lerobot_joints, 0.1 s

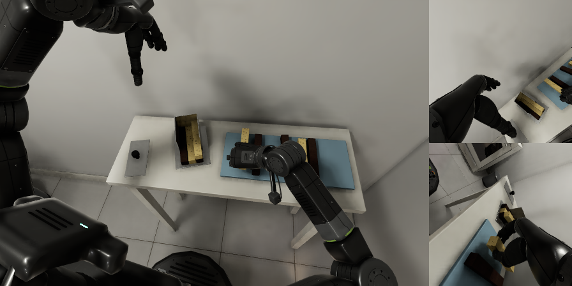R joints 70 57 -49 113 95 -67 -60, 488 -172 71, 49 8 -87, -17 99 0, 20, tips 15 29 124, 23 65 125, 6 64 126, -10 41 57, -21 40 52. L joints 144 12 -78 65 92 -106 54, 474 35 441, 0 0 -100, -100 0 0, 96, tips 15 12 123, 21 -106 124, 4 -106 125, -13 -107 122, -28 -104 102. Torso joints 206. Base. Camera 115 -240 742, 52 22 -83, 28 -96 -8
{"right_j1.pos": 69.6, "right_j2.pos": 57.1, "right_j3.pos": -48.9, "right_j4.pos": 113.5, "right_j5.pos": 95.3, "right_j6.pos": -66.9, "right_j7.pos": -60.4, "right_grip.pos": 21, "right_thumb_x.pos": 15.4, "right_thumb_y.pos": 29.4, "right_thumb_z.pos": 124.3, "right_index_x.pos": 23.1, "right_index_y.pos": 64.6, "right_index_z.pos": 124.9, "right_middle_x.pos": 6.3, "right_middle_y.pos": 64.2, "right_middle_z.pos": 125.8, "right_ring_x.pos": -9.6, "right_ring_y.pos": 40.9, "right_ring_z.pos": 57.3, "right_little_x.pos": -21.1, "right_little_y.pos": 39.8, "right_little_z.pos": 52.2, "left_j1.pos": 143.6, "left_j2.pos": 12.3, "left_j3.pos": -78.0, "left_j4.pos": 64.7, "left_j5.pos": 92.3, "left_j6.pos": -106.4, "left_j7.pos": 53.7, "left_grip.pos": 100, "left_thumb_x.pos": 15.0, "left_thumb_y.pos": 12.0, "left_thumb_z.pos": 123.1, "left_index_x.pos": 21.1, "left_index_y.pos": -105.6, "left_index_z.pos": 124.2, "left_middle_x.pos": 4.0, "left_middle_y.pos": -106.2, "left_middle_z.pos": 125.3, "left_ring_x.pos": -12.6, "left_ring_y.pos": -106.9, "left_ring_z.pos": 121.5, "left_little_x.pos": -28.1, "left_little_y.pos": -104.4, "left_little_z.pos": 102.2, "t1.pos": 205.7, "forward.pos": 0.0, "left.pos": 0.0, "turn_left.pos": 0.0}

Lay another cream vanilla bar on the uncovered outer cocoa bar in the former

{"right_j1.pos": 77.0, "right_j2.pos": 55.2, "right_j3.pos": -47.9, "right_j4.pos": 111.5, "right_j5.pos": 98.6, "right_j6.pos": -72.5, "right_j7.pos": -57.2, "right_grip.pos": 5, "right_thumb_x.pos": 18.6, "right_thumb_y.pos": 59.7, "right_thumb_z.pos": 111.6, "right_index_x.pos": 21.4, "right_index_y.pos": 50.6, "right_index_z.pos": 120.2, "right_middle_x.pos": 5.5, "right_middle_y.pos": 48.1, "right_middle_z.pos": 118.6, "right_ring_x.pos": -9.7, "right_ring_y.pos": 41.1, "right_ring_z.pos": 57.0, "right_little_x.pos": -21.2, "right_little_y.pos": 40.8, "right_little_z.pos": 51.3, "left_j1.pos": 143.5, "left_j2.pos": 12.3, "left_j3.pos": -78.0, "left_j4.pos": 64.9, "left_j5.pos": 92.3, "left_j6.pos": -106.3, "left_j7.pos": 53.8, "left_grip.pos": 100, "left_thumb_x.pos": 15.0, "left_thumb_y.pos": 12.0, "left_thumb_z.pos": 123.1, "left_index_x.pos": 21.1, "left_index_y.pos": -105.6, "left_index_z.pos": 124.2, "left_middle_x.pos": 4.0, "left_middle_y.pos": -106.2, "left_middle_z.pos": 125.3, "left_ring_x.pos": -12.6, "left_ring_y.pos": -106.9, "left_ring_z.pos": 121.5, "left_little_x.pos": -28.2, "left_little_y.pos": -104.4, "left_little_z.pos": 102.2, "t1.pos": 206.1, "forward.pos": 0.1, "left.pos": -0.2, "turn_left.pos": 0.0}
